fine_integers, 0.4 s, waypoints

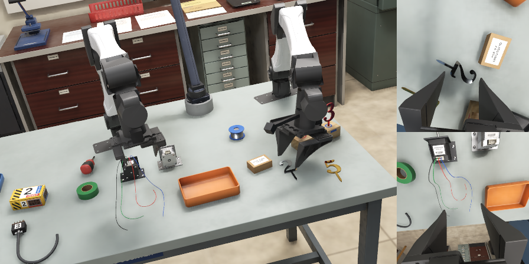R 397 -295 127, 7 2 -100, 4 100 2, 75. L 476 93 31, 4 -17 -98, -99 -14 -2, 74. Camera 1423 -415 759, -84 23 -50, 34 93 -14
39687,-29535,12739,695,30667,298,7500,47594,9320,3055,22884,-19907,2169,7430

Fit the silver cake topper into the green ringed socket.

39693,-29524,12745,690,30664,298,7500,47728,9307,2068,22979,-19816,2217,7414
